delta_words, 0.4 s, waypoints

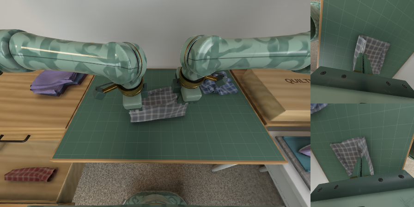R 94 337 286, -4 98 21, 13 22 -97, 2. L -70 340 260, -3 98 21, -13 -21 97, 2. Base. Head 0 52. Camera 1280, 0 78 62, 100 0 0

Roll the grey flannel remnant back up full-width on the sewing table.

R left 8 up 41 away 55 tipaway 8 tipleft 1 close 2 L left 7 up 41 away 55 tipaway 8 tipleft 1 close 2 B500500500 E500500
